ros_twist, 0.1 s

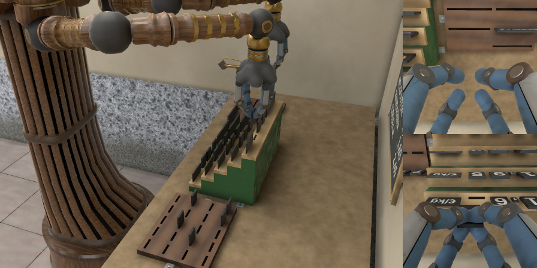R 801 -234 291, -1 -1 -100, 77 64 -1, 6, tips 0 -13 177, 12 -1 176, -1 13 177, -13 1 177. L 793 208 290, 3 -1 -100, -65 76 -3, 28, tips 0 24 179, 24 0 179, 0 -24 179, -24 0 179. Base. Camera 972 -1360 880, -25 82 -51, 96 29 -1

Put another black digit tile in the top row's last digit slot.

right_twist: {linear: {x: 0.013, y: 0.020, z: -0.113}, angular: {x: 0.00, y: 0.00, z: 0.00}}
right_gripper: {position: 0.000}
right_thumb: {thumb_x: 0.000, thumb_y: 0.010, thumb_z: -0.002}
right_index: {index_x: -0.010, index_y: 0.000, index_z: 0.000}
right_middle: {middle_x: 0.000, middle_y: -0.011, middle_z: -0.011}
right_ring: {ring_x: 0.010, ring_y: 0.000, ring_z: 0.000}
left_twist: {linear: {x: 0.000, y: 0.000, z: 0.000}, angular: {x: 0.00, y: 0.00, z: 0.00}}
left_gripper: {position: 0.028}
left_thumb: {thumb_x: 0.000, thumb_y: 0.000, thumb_z: 0.000}
left_index: {index_x: 0.000, index_y: 0.000, index_z: 0.000}
left_middle: {middle_x: 0.000, middle_y: 0.000, middle_z: 0.000}
left_ring: {ring_x: 0.000, ring_y: 0.000, ring_z: 0.000}
cmd_vel: {linear: {x: 0.000, y: 0.000}, angular: {z: 0.00}}
